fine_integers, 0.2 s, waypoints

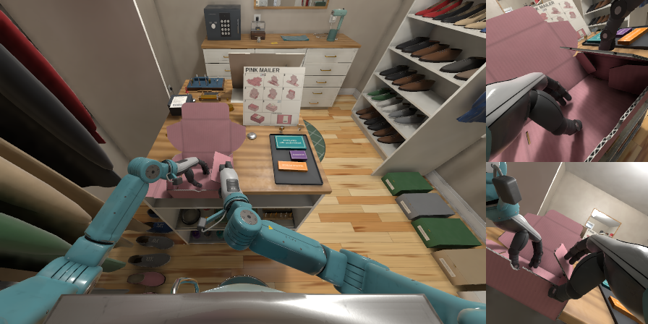R 430 70 90, 51 30 -81, 85 -3 52, 64, tips 17 7 125, 21 87 125, 4 86 126. L 491 159 20, -5 -37 -93, -95 29 -7, 44, tips 15 -17 124, 21 -77 126, 4 -76 125. Base. Head 0 50. Camera 126 -1 553, 64 0 -76, 0 -100 0
43023,6968,8970,19444,20602,8837,6425,1659,731,12453,2081,8686,12511,410,8628,12557,49121,15885,2012,16796,-23091,4012,4430,1507,-1737,12434,2140,-7719,12584,392,-7615,12529,0,0,0,-9,8720

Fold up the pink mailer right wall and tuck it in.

43325,7673,8269,19010,22291,7013,6208,1699,954,12463,2256,8605,12531,411,8644,12560,48845,15942,1025,16796,-23064,3960,5174,1108,-1118,12456,2144,-7725,12582,391,-7714,12529,3,-17,1,-25,8715
